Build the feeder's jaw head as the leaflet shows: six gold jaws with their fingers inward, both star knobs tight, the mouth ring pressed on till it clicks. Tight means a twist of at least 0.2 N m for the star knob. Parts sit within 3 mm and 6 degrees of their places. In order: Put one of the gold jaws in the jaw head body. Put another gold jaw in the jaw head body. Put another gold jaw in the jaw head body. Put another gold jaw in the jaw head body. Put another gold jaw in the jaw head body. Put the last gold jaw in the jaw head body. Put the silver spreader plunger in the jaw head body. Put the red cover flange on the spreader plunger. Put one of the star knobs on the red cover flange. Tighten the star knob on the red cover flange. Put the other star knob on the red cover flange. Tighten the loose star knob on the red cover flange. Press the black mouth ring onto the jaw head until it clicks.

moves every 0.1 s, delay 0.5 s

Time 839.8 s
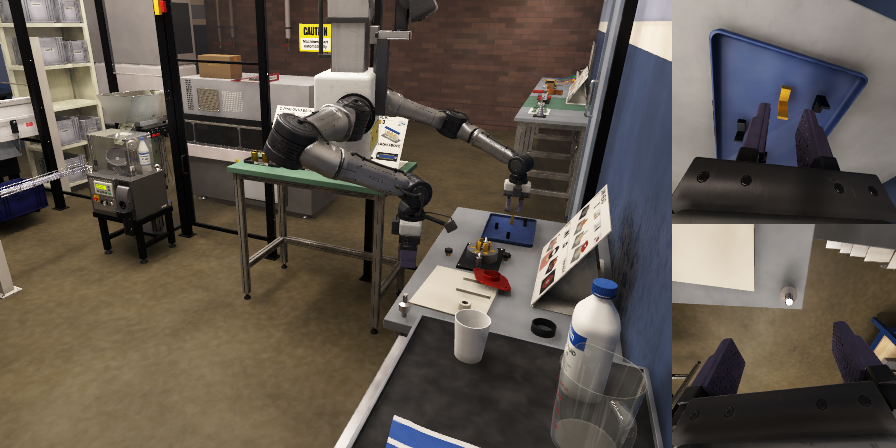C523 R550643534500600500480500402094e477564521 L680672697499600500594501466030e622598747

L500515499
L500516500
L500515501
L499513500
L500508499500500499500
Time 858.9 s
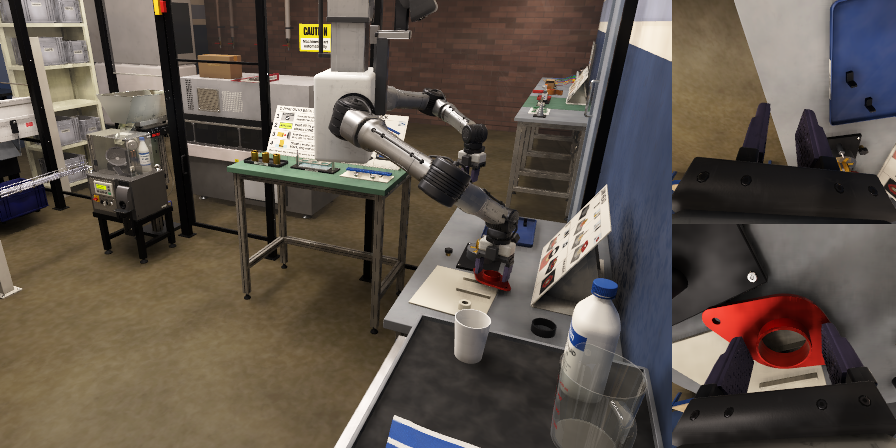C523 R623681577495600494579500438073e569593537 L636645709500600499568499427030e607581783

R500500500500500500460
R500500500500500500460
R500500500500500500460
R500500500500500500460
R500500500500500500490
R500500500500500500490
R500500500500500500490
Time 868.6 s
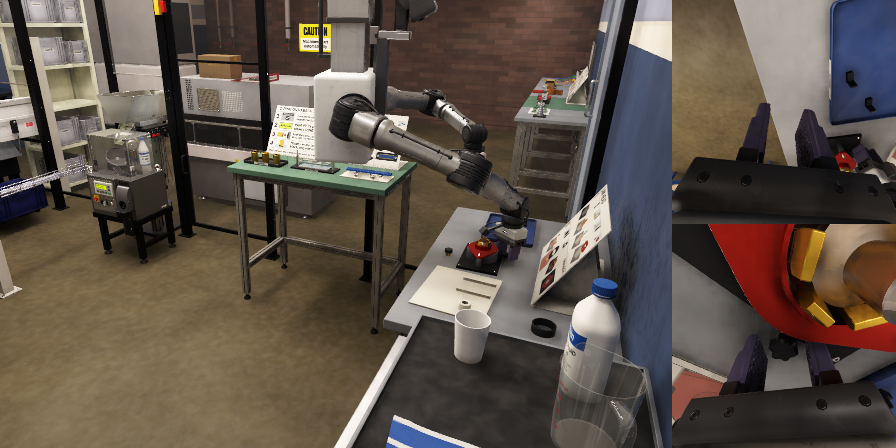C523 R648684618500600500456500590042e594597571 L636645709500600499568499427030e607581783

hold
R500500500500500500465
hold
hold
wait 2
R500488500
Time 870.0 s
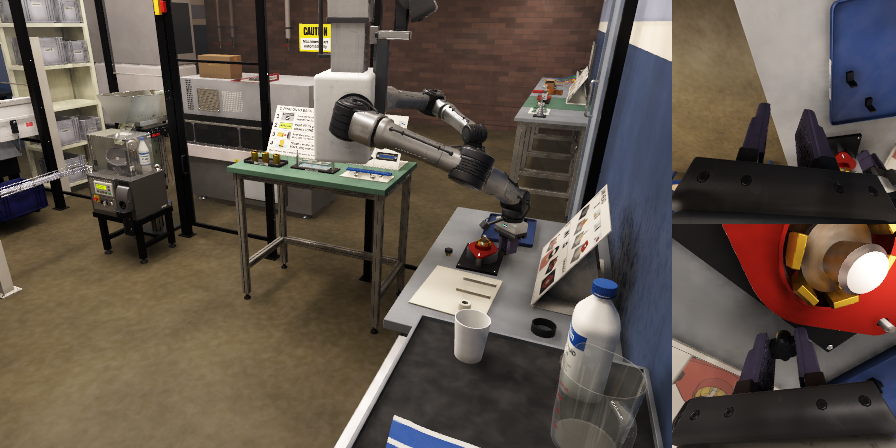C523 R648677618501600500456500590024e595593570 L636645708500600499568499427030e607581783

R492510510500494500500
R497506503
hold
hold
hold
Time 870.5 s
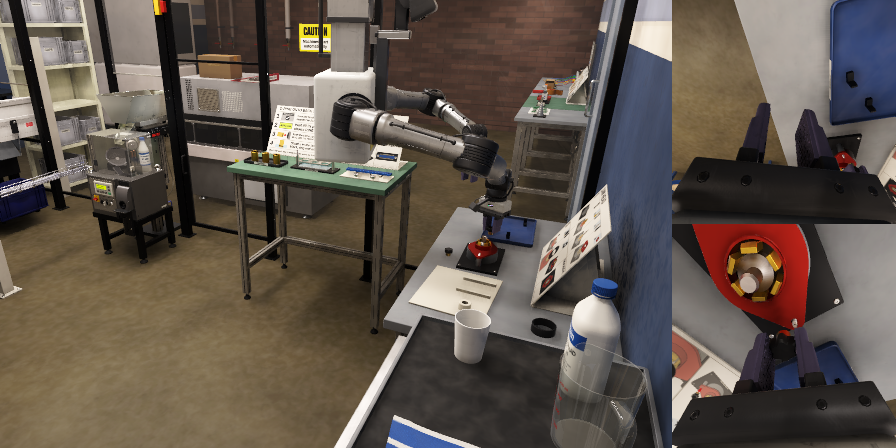C523 R636667632500600500432500573024e597584569 L636645709500600499568499427030e607581783

hold
R501502501500499500500
R501503501
R500504501
R500505500
R500505500
R500504500
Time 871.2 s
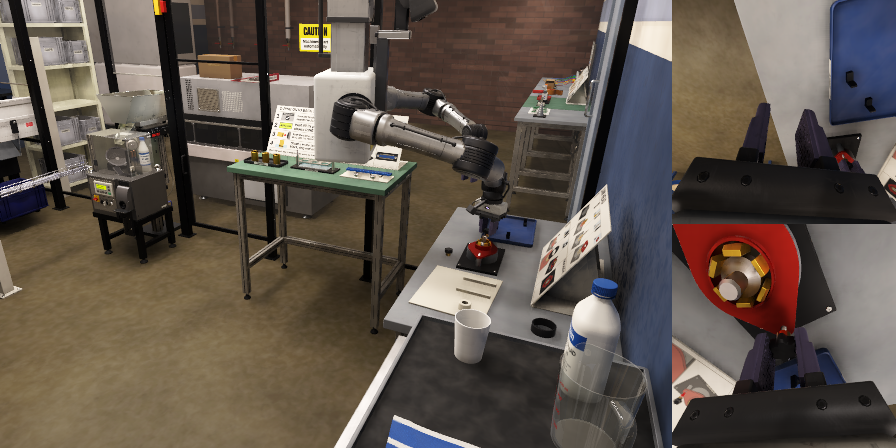C523 R635669634500600500429500571024e597586571 L636645709500600499568499427030e607581783

hold
R500501500
hold
hold
R500501500500516500500e500500500
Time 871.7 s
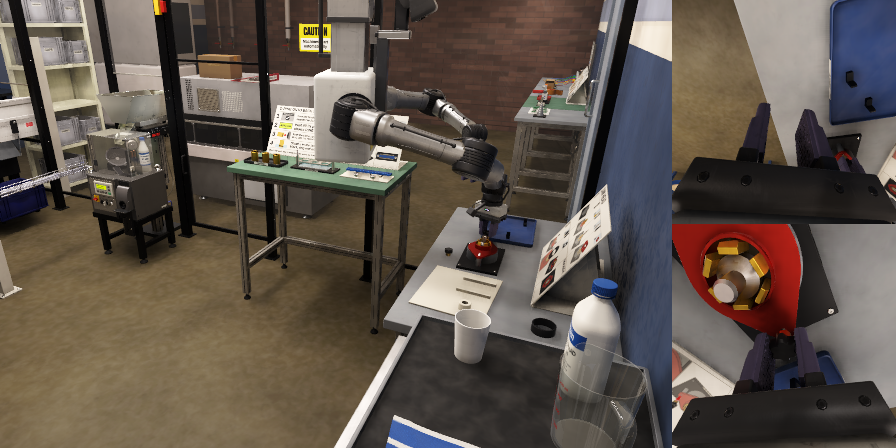C523 R635671634500600500429500570024e597588572 L636645708500600499568499427030e607581783

R500501499500533500500
R501501499501547500500
R500501499501556500500e498506498
R500501499500561500500
R500501499500562500500
R500501499501562500500
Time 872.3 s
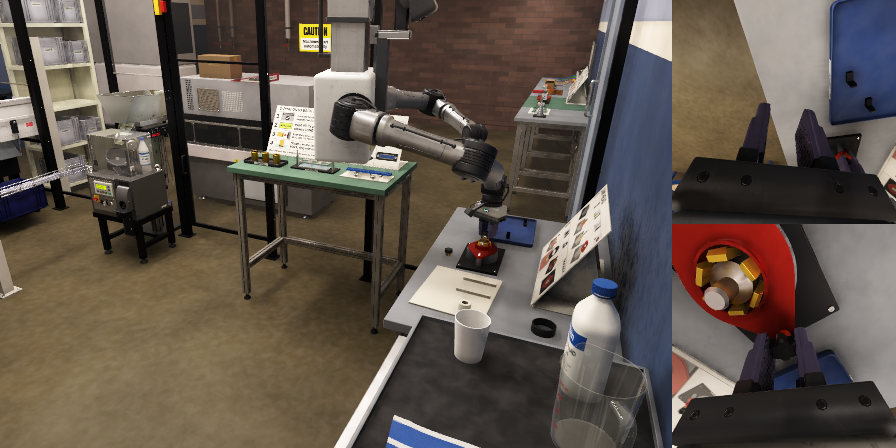C523 R635671634500600500440500580024e597588572 L636645708500600499568499427030e607581783

R500501499500562500500e497508498
R500501500500562500500
R500501500500562500500
R500501500500562500500e496509498
R500501500500561499500
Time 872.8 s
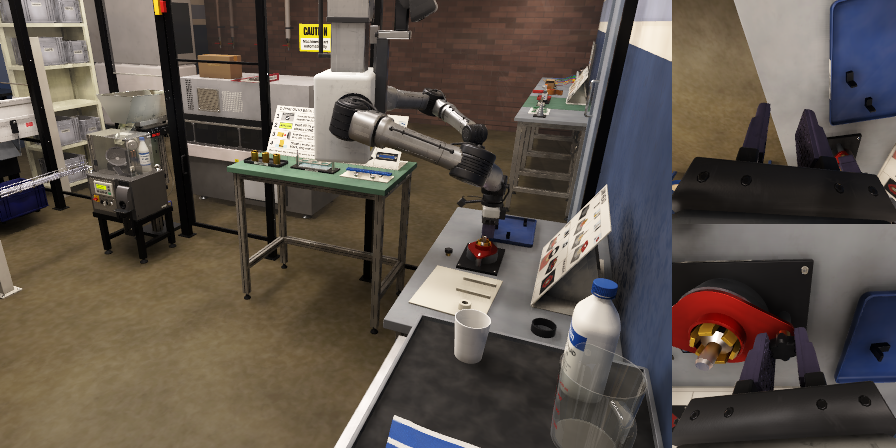C523 R635671634500600500538500592024e596591571 L636645708500600499568499427030e607581783

R500501500500562500500
R500501501500562500500e495511499
R500501501500562499500
R500501501500561500500
R500501501500562500500e495512500
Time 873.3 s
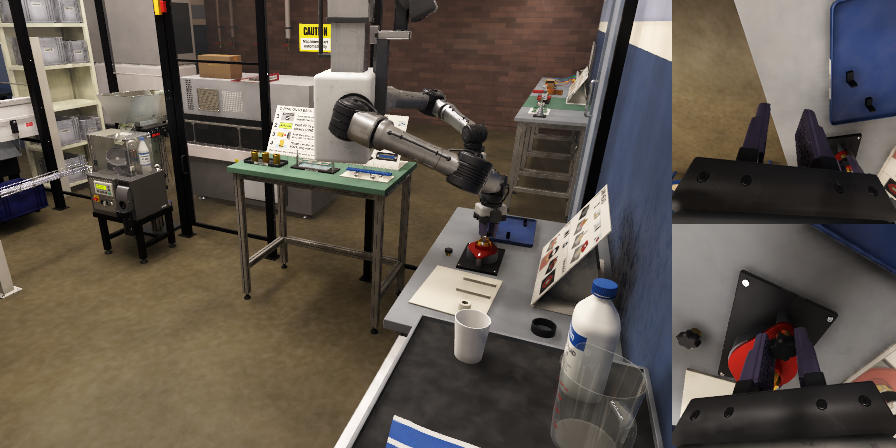C523 R634671633500600500600500505024e594596569 L636645708500600499568499427030e607581783

R501501501500562500500
R501501501500562500500
R501501501500561500500e495513502
R501501501500561500500
R501501501500562500500
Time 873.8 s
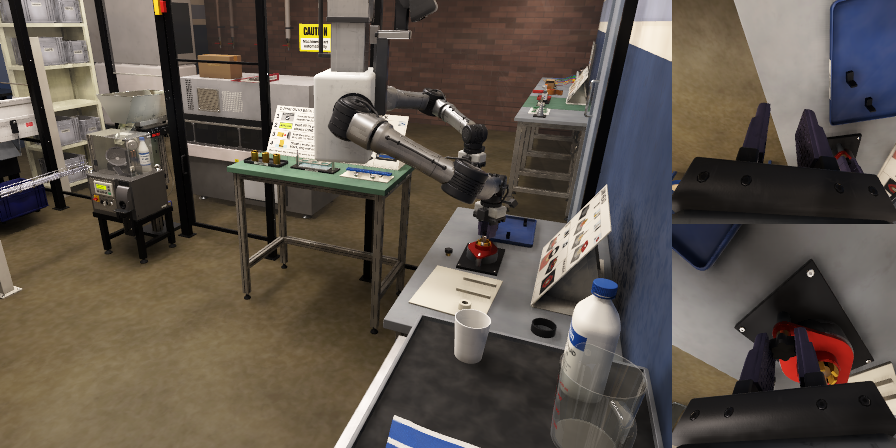C523 R634671634500600500548500412024e591602568 L636645708500600499568499427030e607581783

R501501500500561500500e494514503
R501501500500560500500
R501501500500552500500
R501501500500541500500
R501501500500524500500
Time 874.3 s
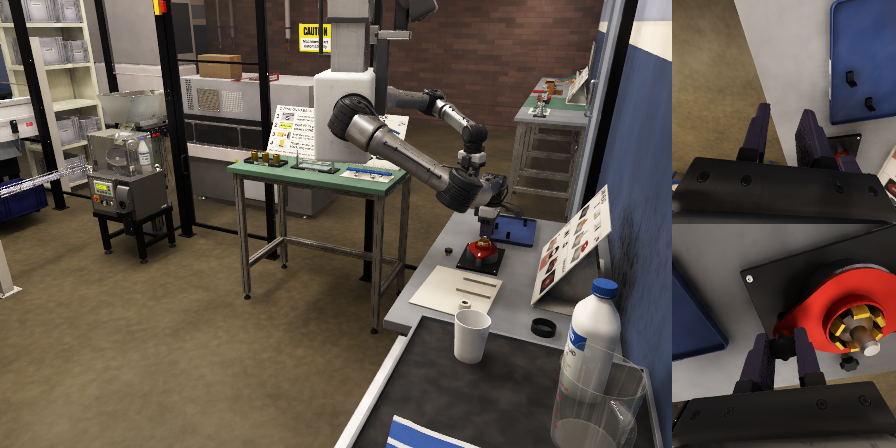C523 R634672634500600500442500419024e588608569 L636645708500600499568499427030e607581783

hold
hold
hold
R500500500500500500500
hold
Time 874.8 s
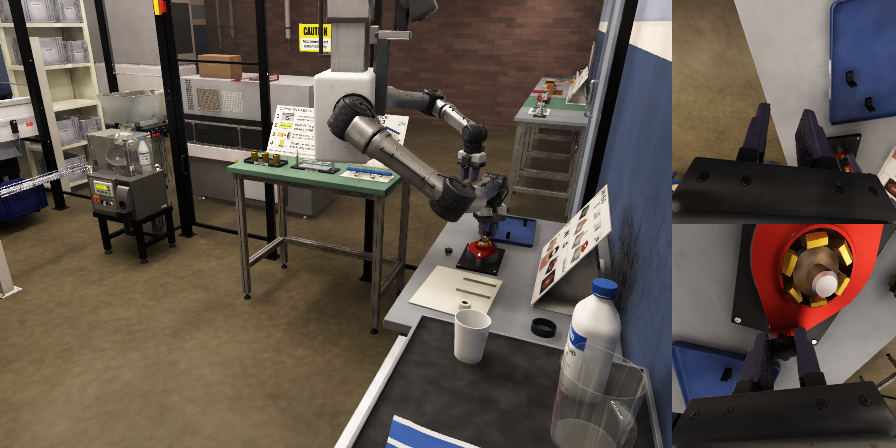C523 R634672634500600500400500496024e585615570 L636645709500600499568499427030e607581783

hold
hold
R500500500500500500510
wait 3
R500500500500496500500
R501501499500489500500
R501501498500476500500
R500500498500459500500
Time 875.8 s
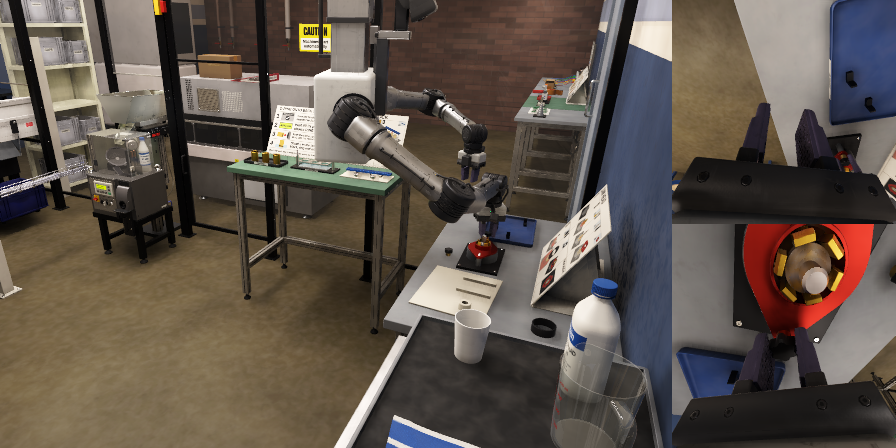C523 R634672634500600500400500500029e584616570 L636645708500600499568499427030e607581783

R500500499500445500500e508485497
R500500500500439500500
R501500500500439500500
R500500500500438500500e507485498
R500500500500438500500
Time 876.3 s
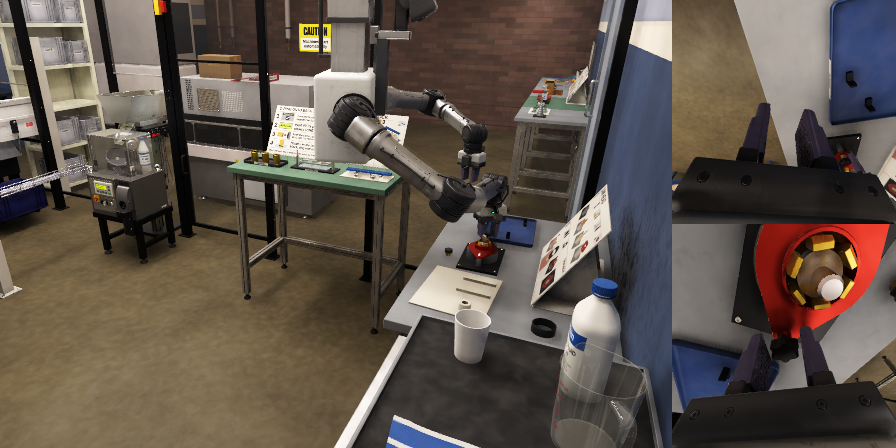C523 R635672634500600500402500483034e585615570 L636645709500600499568499427030e607581783

R500499500500439500500
R500500500500439500500
R500500500500438500500e507486501
R500500500500438500500
R501499500500439500500
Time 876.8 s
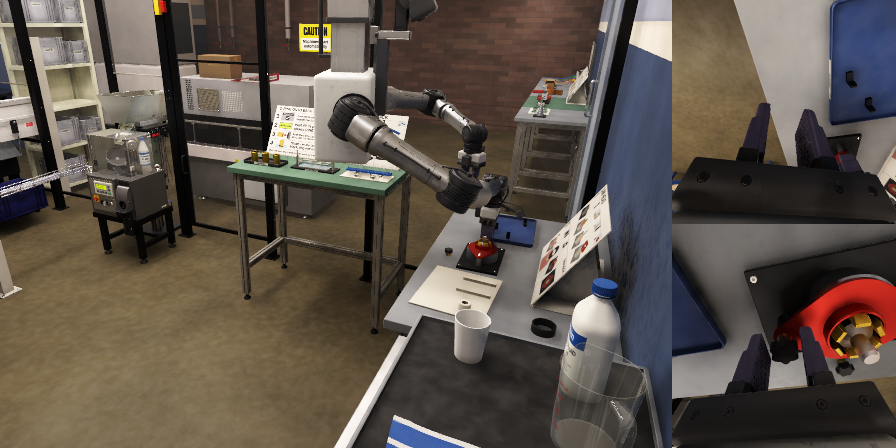C523 R635672634500600500468500405034e588608569 L636645709500600499568499427030e607581783

R499500500500439500500e506488502
R500500500500438500500
R500500500500438500500
R500500500500438500500
R499500501500439500500e505490503
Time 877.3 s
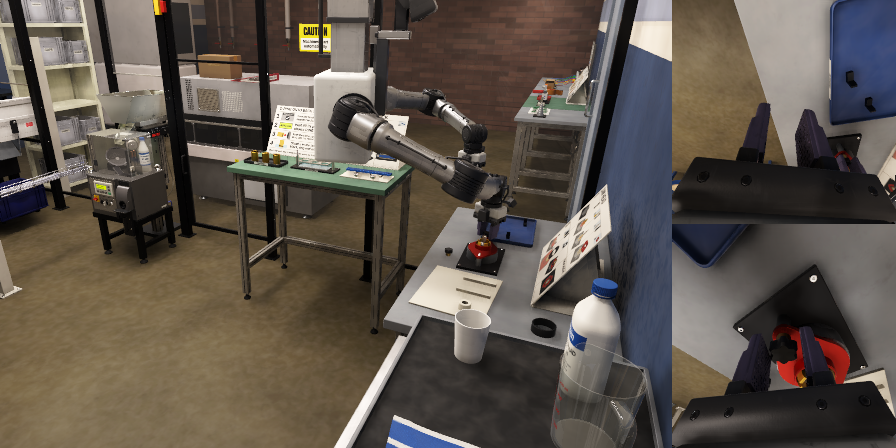C523 R635672634500600500571500430034e591601569 L636645709500600499568499427030e607581783

R500499501500439500500
R501499500500438500500
R500500499500438500500e504490502
R500500499500438500500
R500500500500439500500
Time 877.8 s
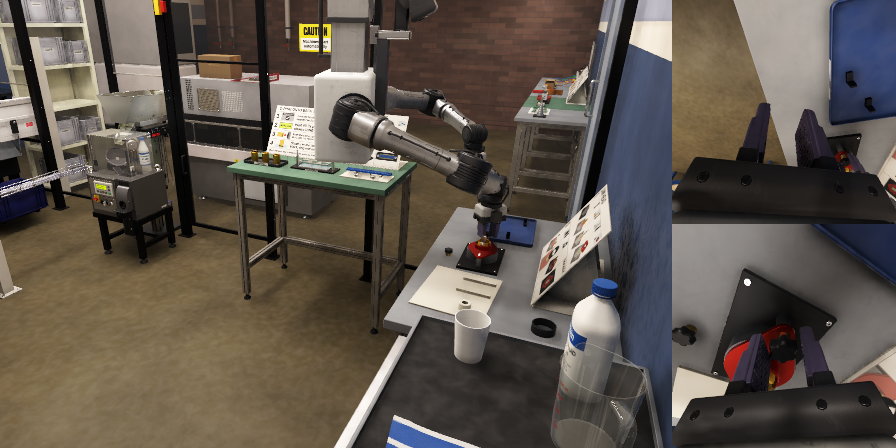C523 R635672634500600500594500534034e594596569 L636645709500600499568499427030e607581783

R500500500500445500500
R500500501500460500500e502494502
R500500500500476500500
R500500500500490500500
hold
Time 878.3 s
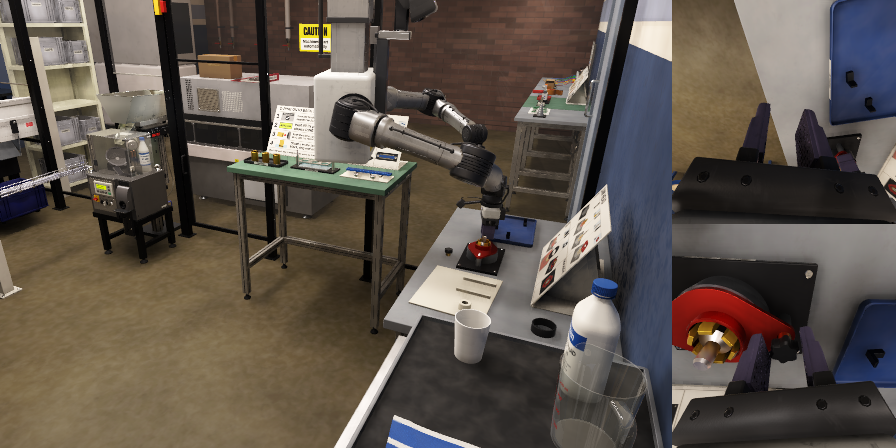C523 R635672634500600500510500600034e596591571 L636645708500600499568499427030e607581783

hold
hold
R500500500500500500466
R500500500
hold
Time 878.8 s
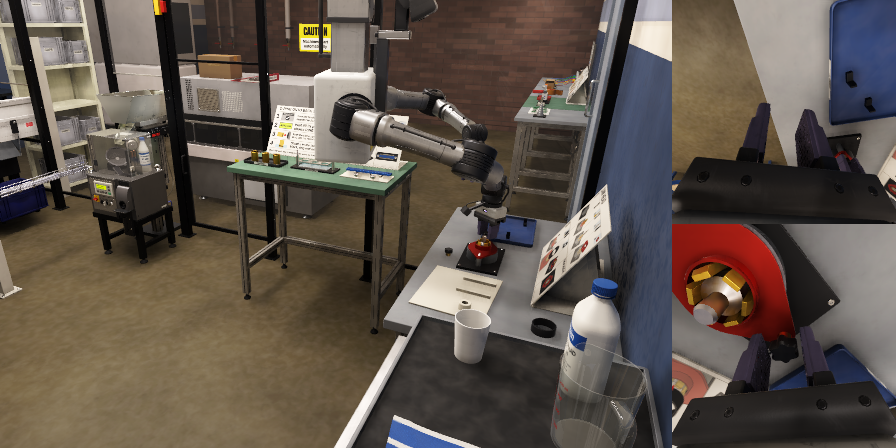C523 R635672634500600500449500586034e597589572 L636645709500600499568499427030e607581783

hold
hold
hold
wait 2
R500500500500503500500
R500500500500511500500
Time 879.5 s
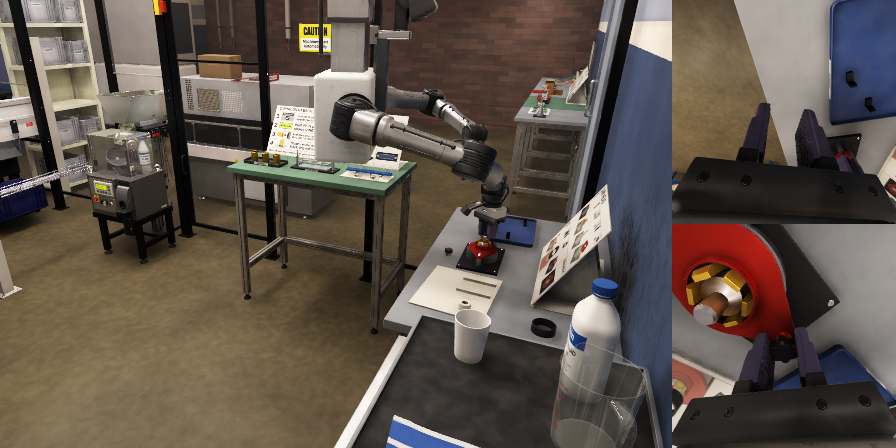C523 R635672634500600500449500586025e597589572 L636645709500600499568499427030e607581783

R500500500500524500500
R500500500500541500500e498503498
R500500500500555500500
R500500500500560500500
R500500500500561500500e497509498
R500500500500562500500
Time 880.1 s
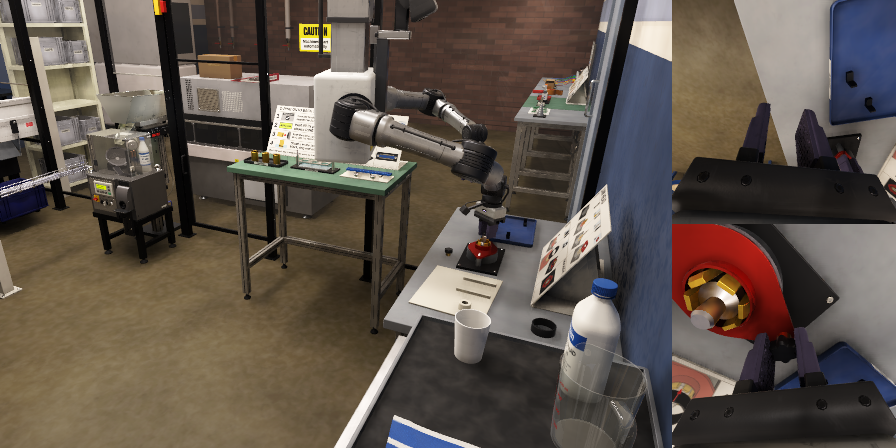C523 R635672634500600500459500591024e597589571 L636645708500600499568499427030e607581783

R500500500500562499500
R500500500500562500500e497507498
R501500500500562500500
R501500500500561500500
R501500500500562500500
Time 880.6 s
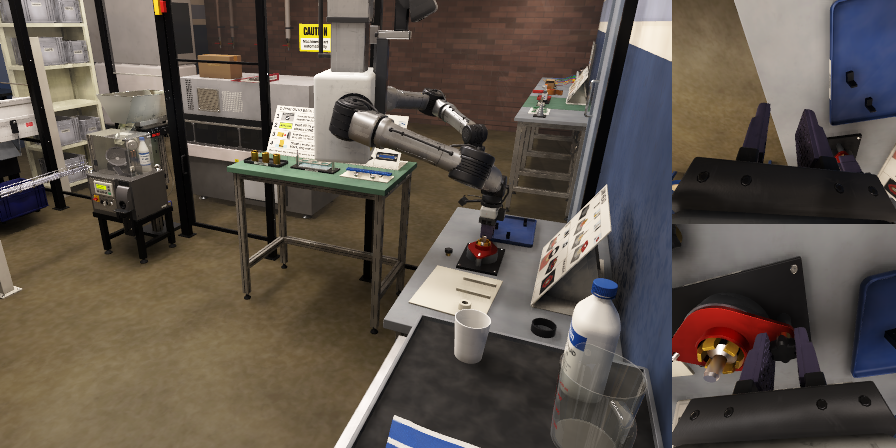C523 R635672634500600500556500583024e595593570 L636645708500600499568499427030e607581783

R501500500500561500500e496510500
R501500500500562500500
R501500500500561500500
R501500500500562500500e496510500
R501500500500562500500
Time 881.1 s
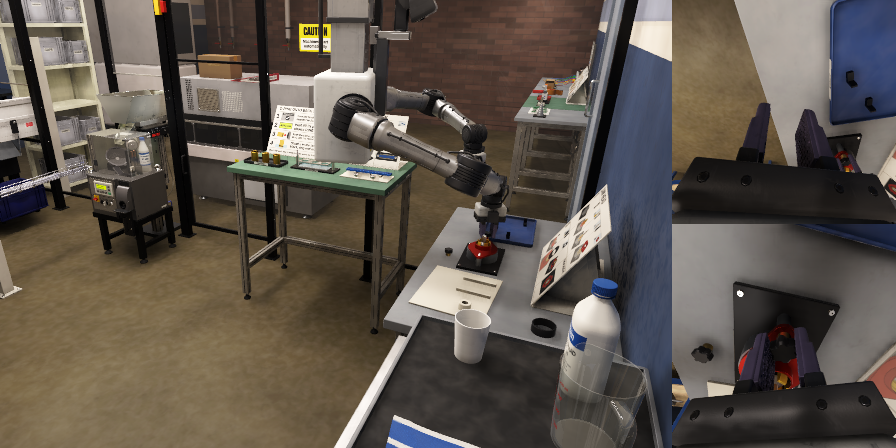C523 R634672634500600500599500486024e593598569 L636645709500600499568499427030e607581783

R501500500500561500500
R501500500500561500500
R501500500500562500500e494512501
R501500500500562500500
R501500500500561500500
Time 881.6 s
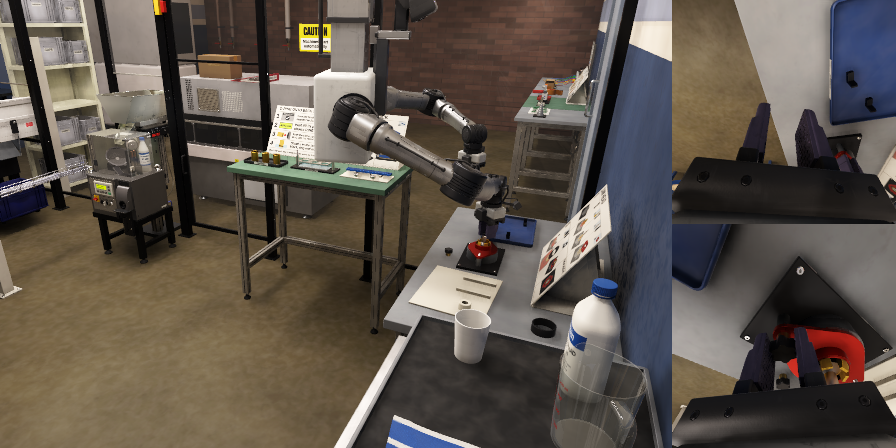C523 R634672634500600500530500405024e590603569 L636645709500600499568499427030e607581783

R501500500500561500500e493514503
R501500500500556500500
R501500500500540500500
R501500500500523500500
R501500500500510500500
